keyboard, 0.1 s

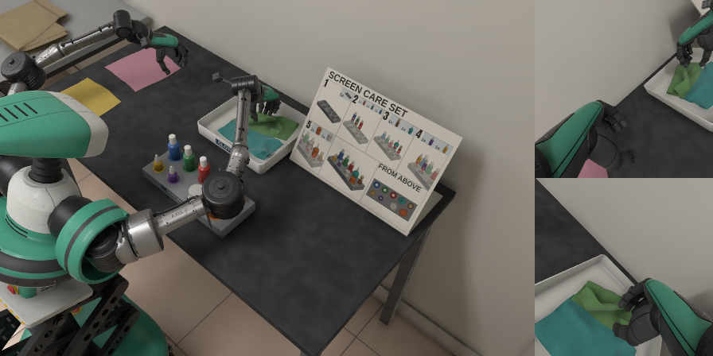R -18 1045 1188, -1 100 3, 48 -2 88, 27, tips 15 26 125, 21 67 126, 4 68 126, -13 68 122, -28 70 109. L -287 979 1335, 14 99 -2, -82 11 -57, 40, tips 14 -19 124, 21 -74 126, 4 -74 125, -13 -75 122, -28 -76 109. Base. Camera 1124, 1 75 66, 100 -1 0

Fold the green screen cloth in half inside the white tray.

R> d7 r1 s7 q2 L> x1
